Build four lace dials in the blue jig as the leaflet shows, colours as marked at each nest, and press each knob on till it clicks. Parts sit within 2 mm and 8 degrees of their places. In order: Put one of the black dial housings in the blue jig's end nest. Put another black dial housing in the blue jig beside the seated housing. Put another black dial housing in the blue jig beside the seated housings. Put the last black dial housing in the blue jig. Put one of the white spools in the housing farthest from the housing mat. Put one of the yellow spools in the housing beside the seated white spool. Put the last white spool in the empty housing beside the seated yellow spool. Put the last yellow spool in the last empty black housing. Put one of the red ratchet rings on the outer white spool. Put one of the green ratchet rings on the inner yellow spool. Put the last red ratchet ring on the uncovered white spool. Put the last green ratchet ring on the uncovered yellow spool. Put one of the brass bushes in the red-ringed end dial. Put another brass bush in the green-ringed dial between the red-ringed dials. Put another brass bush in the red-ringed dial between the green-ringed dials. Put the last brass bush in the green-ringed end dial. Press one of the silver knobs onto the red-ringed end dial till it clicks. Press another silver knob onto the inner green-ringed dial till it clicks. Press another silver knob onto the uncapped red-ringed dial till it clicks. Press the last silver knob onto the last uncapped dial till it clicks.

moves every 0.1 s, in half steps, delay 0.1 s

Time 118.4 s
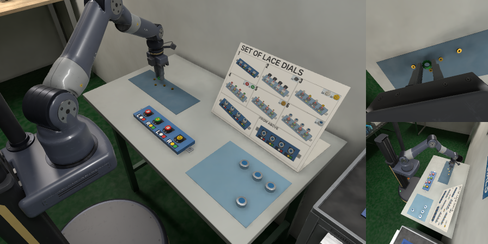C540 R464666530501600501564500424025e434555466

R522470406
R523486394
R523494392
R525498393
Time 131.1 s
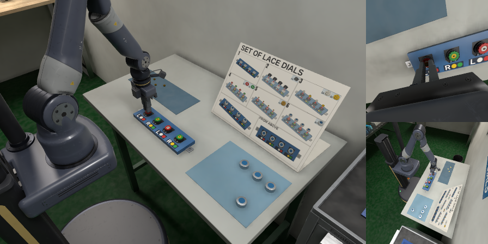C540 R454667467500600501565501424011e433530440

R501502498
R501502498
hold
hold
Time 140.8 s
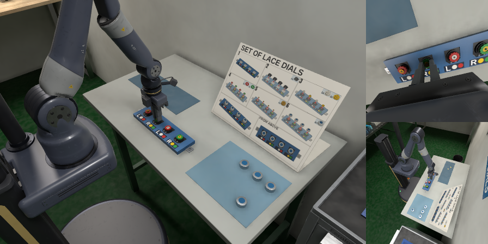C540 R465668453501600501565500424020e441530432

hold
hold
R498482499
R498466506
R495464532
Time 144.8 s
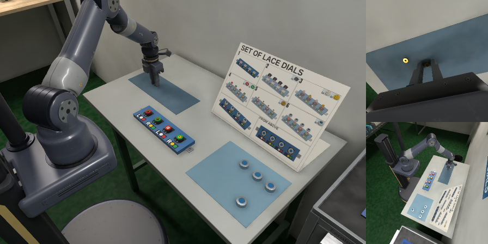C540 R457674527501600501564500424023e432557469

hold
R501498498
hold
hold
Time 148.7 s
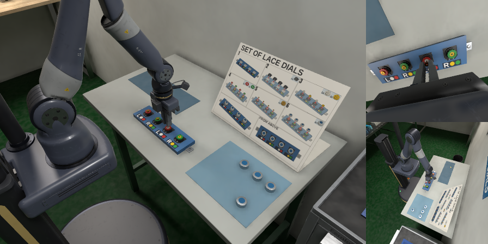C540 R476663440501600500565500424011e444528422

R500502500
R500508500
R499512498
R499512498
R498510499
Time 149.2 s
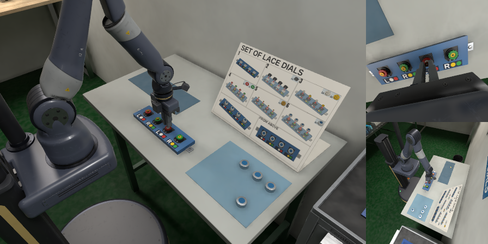C540 R476665440501600500565500424011e446529423

R500508500
R500504500
R501504498
hold
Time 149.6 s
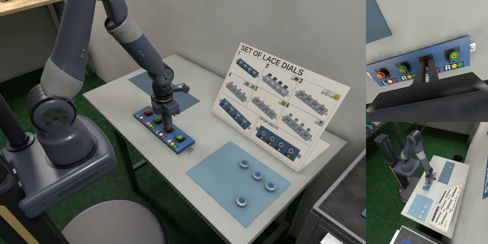C540 R476667440501600500565500424011e447530424

hold
hold
R498500499
R498502499500500500513
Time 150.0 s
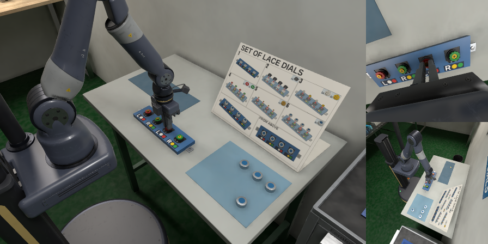C540 R476667440501600500565500424011e448530424

hold
hold
hold
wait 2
R499480502
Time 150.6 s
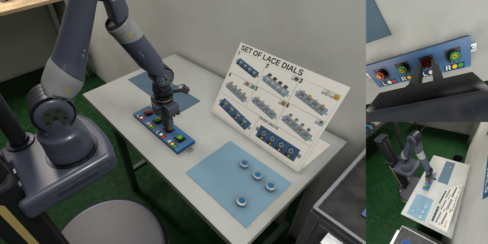C540 R476668440501600500565500424024e448530424

R497464510
R492466535
R484478564
R479488590
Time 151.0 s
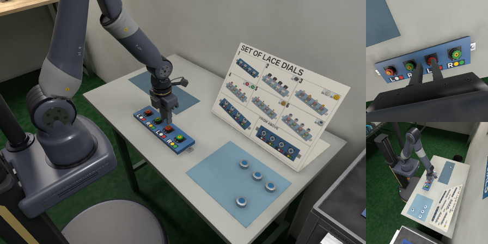C540 R475662445501600500565500424024e443527424

R478494602
R476498610502500501500
R475498607
R475498605
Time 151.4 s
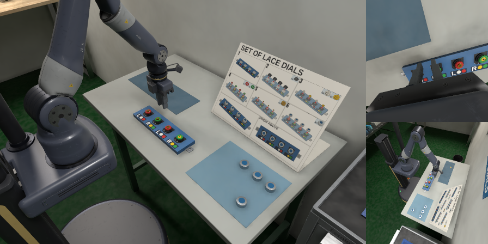C540 R470661468501600500565500424024e438529434

R476500610
R476500610
R477498608
R477498606
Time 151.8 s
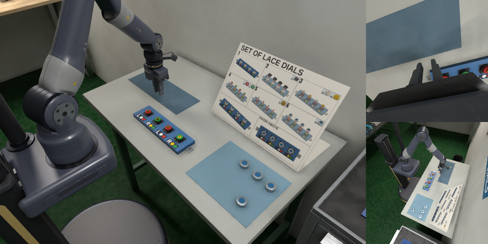C540 R465661492501600500564500424024e435535446

R477498608
R475498607
R475498605
R477502608
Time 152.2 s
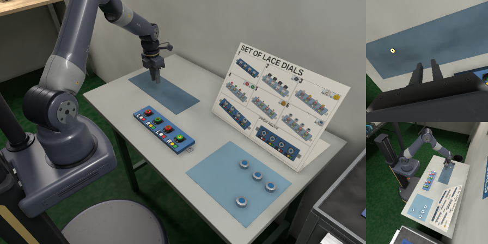C540 R459661519501600501564500424024e431546461

R478508602
R480520586
R485528562
R492528535
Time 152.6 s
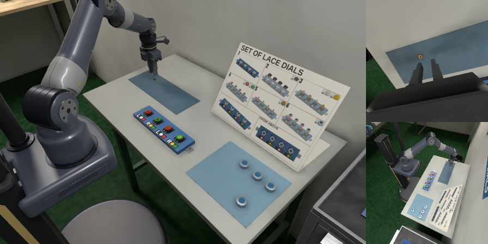C540 R455664536501600501564500423024e429556469

R498522514
R499512502
hold
hold
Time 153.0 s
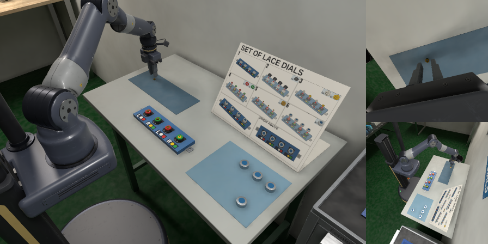C540 R455668540501600501564500423024e429562473

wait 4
R501496496
hold
hold
hold
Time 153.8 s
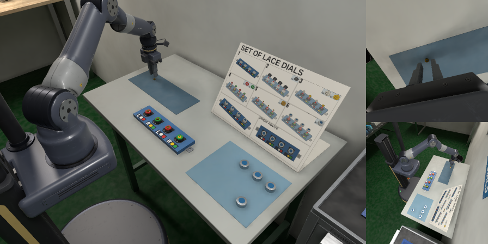C540 R455668540501600501564500423024e429562473

R499510498
R498520499
R498524499
R501520498
R501514498
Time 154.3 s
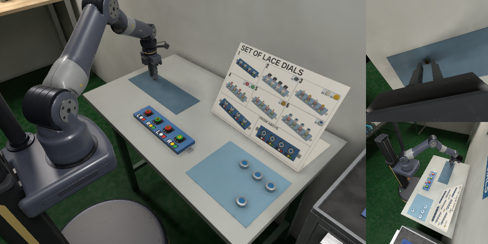C540 R455673540501600501564500424024e430565474

R501508498
hold
hold
R499498496500500500485
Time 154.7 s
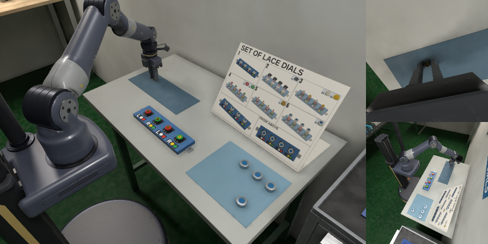C540 R455674540501600501564500424024e430566475

hold
hold
hold
hold
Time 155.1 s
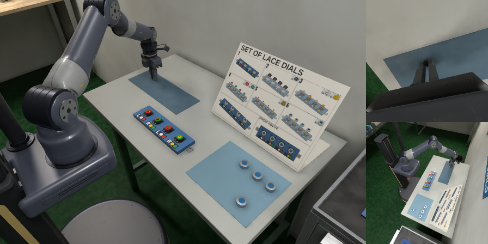C540 R455674540501600501564500424011e430565475

hold
R499480498
R499460496
R505446483
R513442462
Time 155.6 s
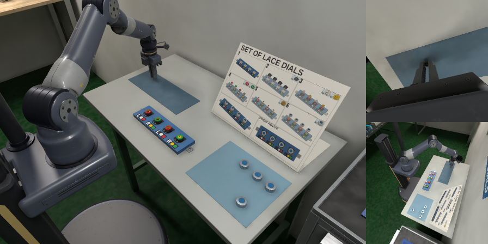C540 R455669539501600501564500424011e429560472

R519454433
R525470409
R528486400
R531492396
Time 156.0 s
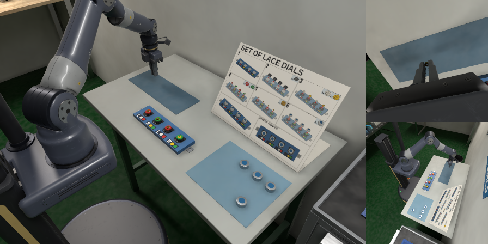C540 R458661526501600501564501424011e431550464

R531498396
R529498396
R529498396
R529498396
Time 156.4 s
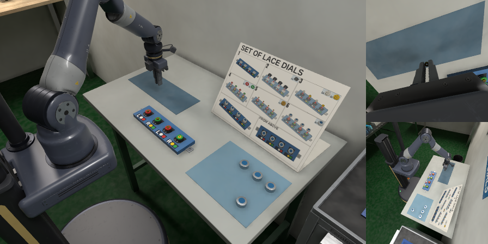C540 R466660501501600501565501424011e435538450

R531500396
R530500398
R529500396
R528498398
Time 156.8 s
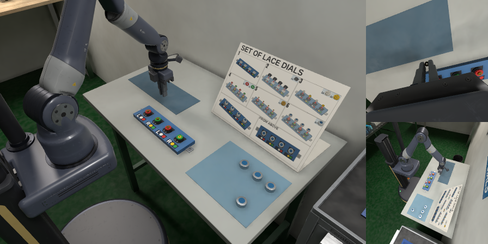C540 R472660479501600501565501424011e439533439

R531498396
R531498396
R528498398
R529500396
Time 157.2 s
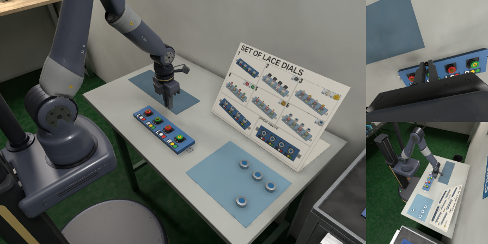C540 R478660457500600501565501424011e443529427

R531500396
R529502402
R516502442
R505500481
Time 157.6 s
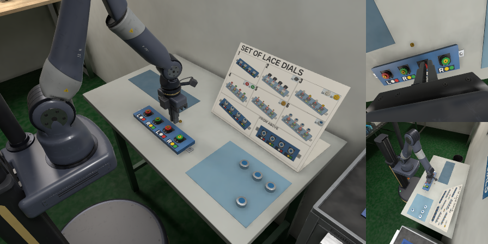C540 R484661435500600501565501424007e447528418

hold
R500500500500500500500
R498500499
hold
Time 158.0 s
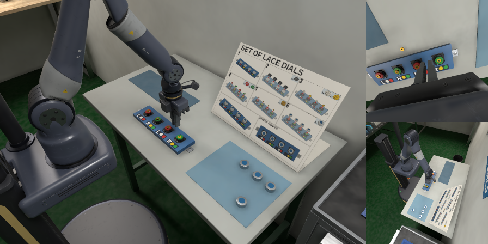C540 R484661435500600501565501424007e447528418

hold
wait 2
R499498512
R497496524
R495498540
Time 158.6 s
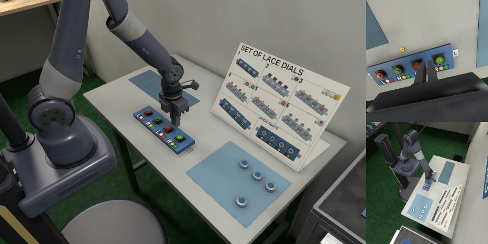C540 R484661436500600501565501424007e446528418

R494500552500500500516
R493504562
R492512566
R494526552
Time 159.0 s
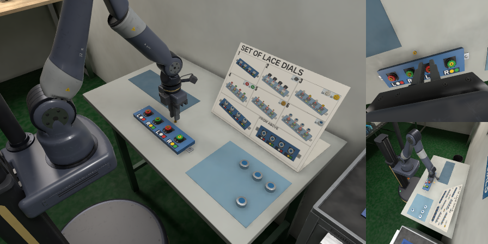C540 R483661447501600501565500424021e446529424

R497534534
R498530516
R501520504
R501510498
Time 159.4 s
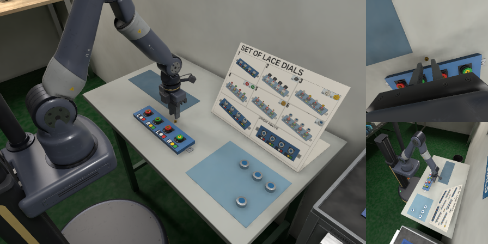C540 R482667455500600501565500424023e449534431

hold
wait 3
R498498499
hold
R498500499
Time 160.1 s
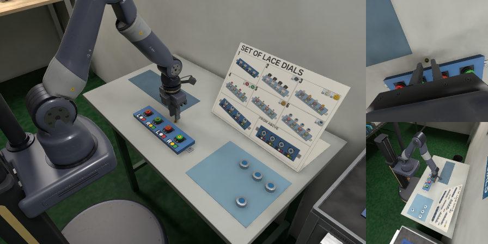C540 R482668455500600501565501424023e449535432

hold
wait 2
R500508500
R500518500
R500524500
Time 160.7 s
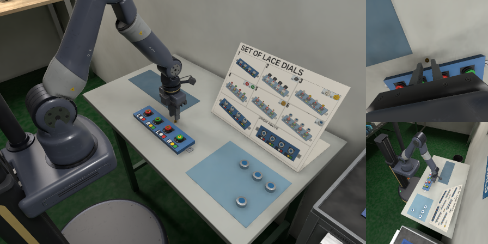C540 R482669456500600501565501424023e450535432

R499522498
R499514498
R499508498
hold
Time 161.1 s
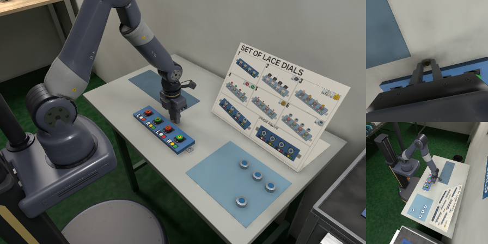C540 R482674456500600501565501424023e452538434

R500500500
R500500500500500500486
hold
hold
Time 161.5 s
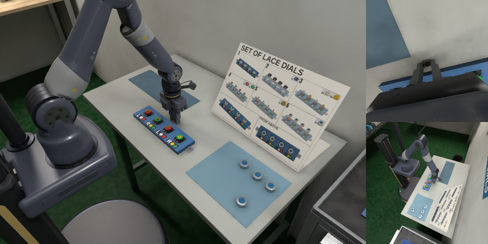C540 R482674456500600501565501424018e453539434

hold
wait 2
R499482498
R499466496
R501450488
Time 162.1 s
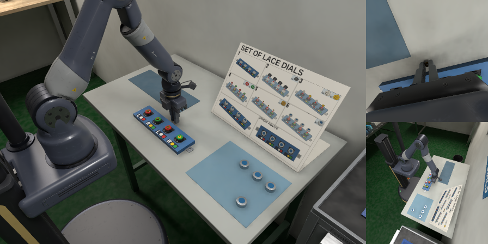C540 R482673456500600501565501424011e452538434

R503446476
R507454452
R512466427
R515482415
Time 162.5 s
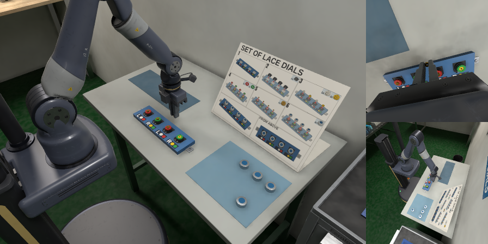C540 R483662448500600501565501424011e446529423

R514496413
R512506425
R511510439
R507512460
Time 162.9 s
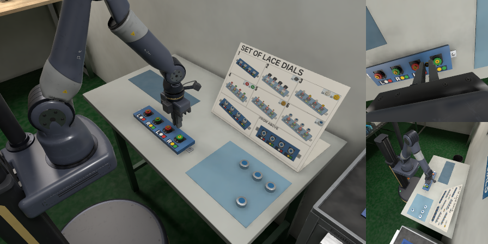C540 R486661431500600501565501424011e449528415

R501512480
R500508492
hold
hold
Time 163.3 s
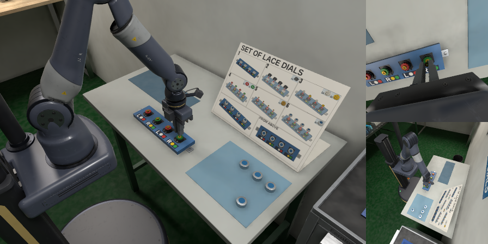C540 R487663426500600501565501424011e450529414

R501504498
R501510498501500498500
R501512498
R500512500
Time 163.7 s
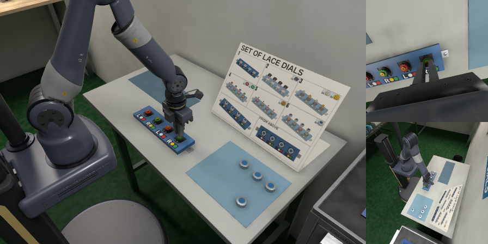C540 R487665426501600501565500424011e451530414

R500508500
R498506499
R498504499
R500504500
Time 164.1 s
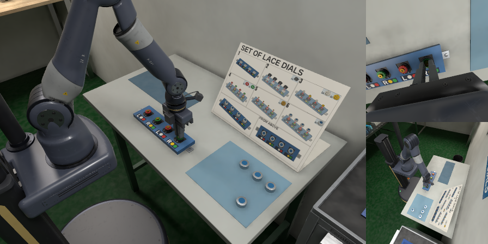C540 R487667426501600501565500424011e453531415

hold
hold
hold
R499500498
R499500498500500500512
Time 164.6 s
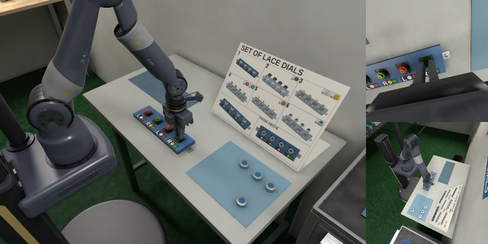C540 R487667426501600501565500424011e453531415

hold
R500500500
hold
hold
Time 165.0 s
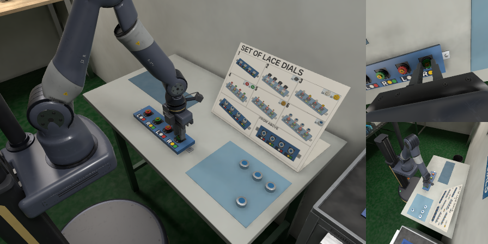C540 R487668426501600501565500424023e453531415

hold
R501482498
R506466493
R528466481
R555476467500500500519
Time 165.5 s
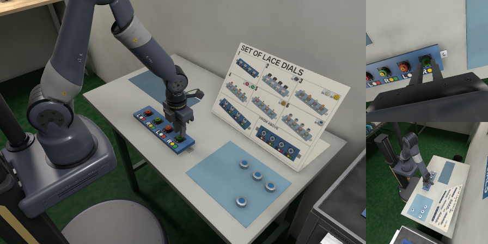C540 R488663425501600501565500424023e451529414

R575486454
R588494445
R590498444
R590498446
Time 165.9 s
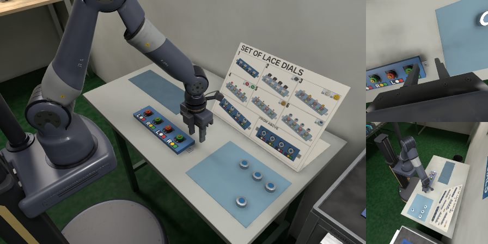C540 R505661415501600501565500424042e456532407

R592498444
R593500443
R590502444
R587506447
